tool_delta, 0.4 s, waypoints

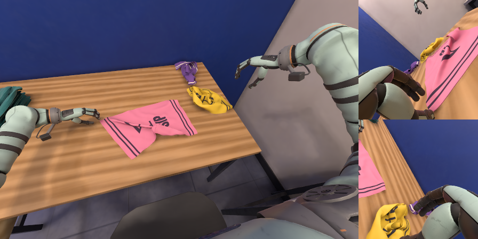R 249 274 388, -12 99 12, -69 -17 70, 46, tips 12 10 105, 18 68 105, 3 69 105. L -375 484 346, 41 88 24, -76 48 -44, 25, tips 13 -21 104, 18 -58 105, 3 -59 105. Base. Head -15 45. Camera 1339, 3 80 60, 100 -4 0

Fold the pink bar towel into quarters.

R500500500t500500500i500500500m500500500 L500494461491496487507t500503500i500497500m500497500 B500500500 E501500
